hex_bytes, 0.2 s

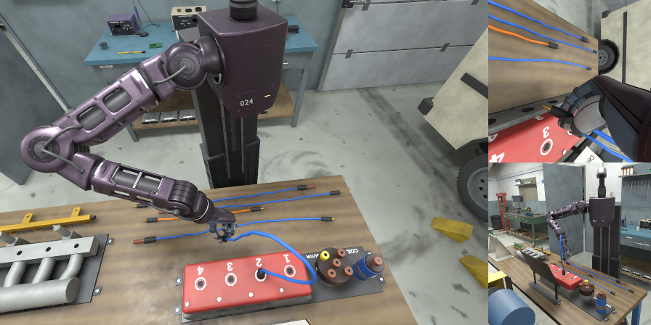R -61 617 234, 11 85 -51, 75 26 60, 9, tips 12 27 104, 20 49 105, 5 50 104, -9 36 47, -18 35 43. Base. Camera 803, 0 77 64, 100 1 0

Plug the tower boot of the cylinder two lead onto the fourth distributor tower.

7F880B7F8800800800FFF8008008008008008008008008008008008008008008007699C07F2
